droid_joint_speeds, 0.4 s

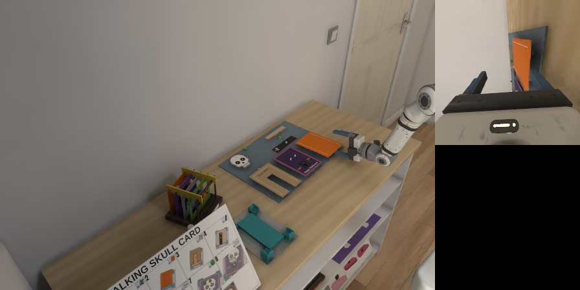R joints 26 55 108 -34 -66 -80, 724 -193 75, 98 9 -17, -17 -2 -99, 94. Torso joints 543. Base. Camera 15 999 1049, 65 -48 -59, -63 -78 -5

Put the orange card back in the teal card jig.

[0.00, -0.05, 0.01, -0.03, 0.14, 0.04, 0.57, 0.000, 0.000, 0.000, 0.000]
